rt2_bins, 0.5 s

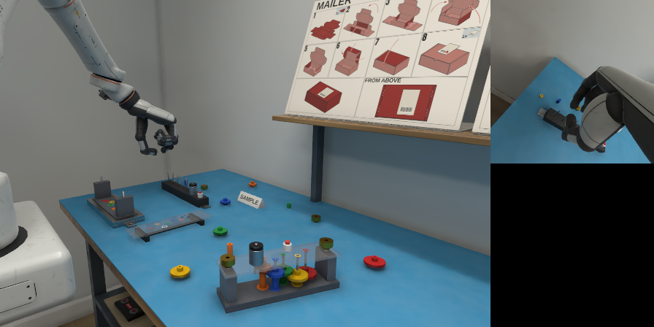R 584 461 125, 7 -1 -100, 100 0 7, 3, tips 24 49 155, 27 84 156, 8 62 106, -14 57 94, -31 55 85. Base. Camera 93 -605 361, 61 76 -23, 78 -62 -1

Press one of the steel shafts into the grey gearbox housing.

0 152 132 87 128 126 128 249 128 128 128 127 128 128 129 128 128 128 128 128 128 128 128 128 128 128
